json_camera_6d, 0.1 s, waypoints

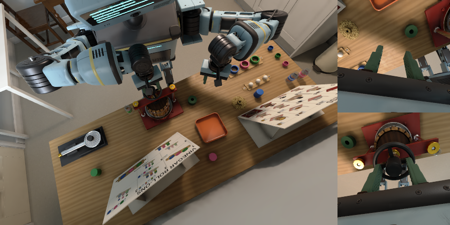R -77 -104 701, 9 35 93, -90 43 -8, 51. L 196 -139 709, 8 35 93, -95 -25 18, 45. Base. Camera 851, -9 -35 -93
{"right": {"position": [-0.077, -0.104, 0.701], "rotation": [0.429, 0.830, -0.357, -0.899, 0.431, -0.078], "gripper": 0.051}, "left": {"position": [0.196, -0.139, 0.709], "rotation": [-0.300, 0.900, -0.316, -0.951, -0.255, 0.177], "gripper": 0.045}, "base": [0.000, 0.000, 0.000]}

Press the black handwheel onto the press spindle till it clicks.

{"right": {"position": [-0.077, -0.105, 0.700], "rotation": [0.417, 0.837, -0.353, -0.905, 0.420, -0.074], "gripper": 0.051}, "left": {"position": [0.196, -0.139, 0.709], "rotation": [-0.307, 0.899, -0.314, -0.948, -0.260, 0.184], "gripper": 0.045}, "base": [0.001, 0.000, 0.000]}
